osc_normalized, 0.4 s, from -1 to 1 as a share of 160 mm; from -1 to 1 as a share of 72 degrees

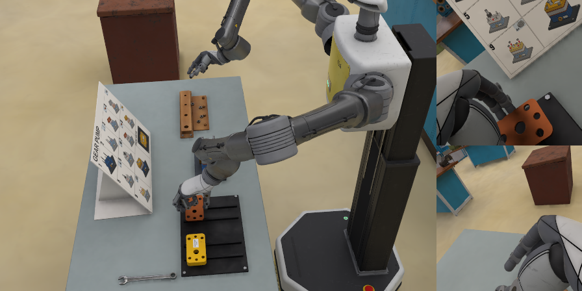R 599 -377 158, 75 28 -59, 20 -96 -21, 11, tips 15 31 134, 17 71 135, 7 47 80, -11 44 71. L 608 237 50, -1 0 -100, -100 -1 1, 53, tips 13 -16 134, 26 -86 136, 7 -86 135, -11 -46 61. Base. Camera 555 1336 1279, -2 -75 -66, -100 6 -3

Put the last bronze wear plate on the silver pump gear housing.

[0.000, 0.000, 0.000, 0.000, 0.000, 0.000, 0.79, 0.000, 0.000, 0.000, 0.000, 0.000, 0.000, 0.000, 0.000, 0.000, 0.000, 0.000, 0.000, -0.002, -0.002, 0.043, 0.000, 0.000, 0.000, 0.26, 0.000, 0.000, 0.000, 0.000, 0.000, 0.000, 0.000, 0.000, 0.000, 0.000, 0.000, 0.000, 0.000, 0.000, 0.000]
